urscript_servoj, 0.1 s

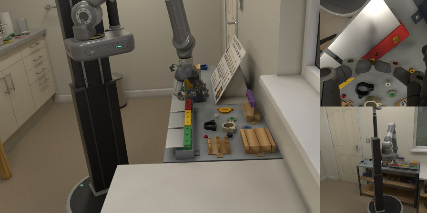R joints -61 48 -5 122 19 13 -70, 293 352 856, 0 0 -100, -23 97 0, 5, tips 0 -16 158, 30 101 174, 0 12 159, -30 100 173. Torso joints 897. Base. Camera 1583 -362 1457, -84 37 -39, 44 89 -10
servoj([-1.0712, 0.8404, -0.0939, 2.1255, 0.3277, 0.2227, -1.2297])
rq_move(247)
set_thumb([0.000, -0.016, 0.158])
set_index([0.030, 0.101, 0.174])
set_middle([0.000, 0.012, 0.159])
set_ring([-0.030, 0.100, 0.173])
set_torso([0.897])
set_base([0.000, 0.000, 0.0000])

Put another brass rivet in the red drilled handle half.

servoj([-1.0751, 0.8455, -0.0812, 2.1274, 0.2897, 0.2095, -1.1755])
rq_move(255)
set_thumb([0.000, -0.013, 0.156])
set_middle([0.000, 0.008, 0.158])
set_base([0.000, 0.000, 0.0005])
